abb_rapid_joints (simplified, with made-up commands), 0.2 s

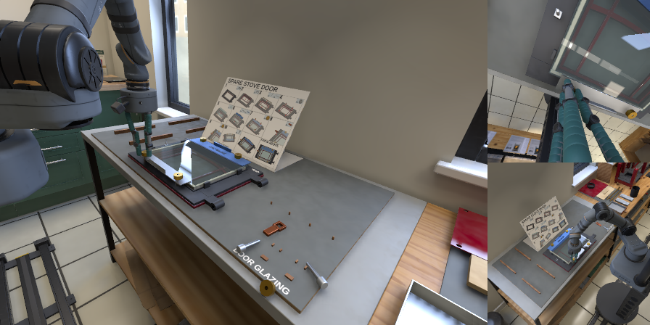R joints 33 -82 42 105 -10 38 -29, 433 200 62, -1 0 -100, 93 -36 0, 23. Torso joints 788. Base. Camera 123 -526 385, 67 61 -43, 69 -72 7
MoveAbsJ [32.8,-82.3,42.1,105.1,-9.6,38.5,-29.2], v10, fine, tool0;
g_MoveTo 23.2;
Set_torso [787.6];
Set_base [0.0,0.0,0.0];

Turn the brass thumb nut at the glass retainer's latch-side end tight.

MoveAbsJ [34.2,-83.6,42.6,103.9,-9.5,39.2,-1.9], v30, fine, tool0;
g_MoveTo 13.5;
Set_base [0.0,0.1,0.0];
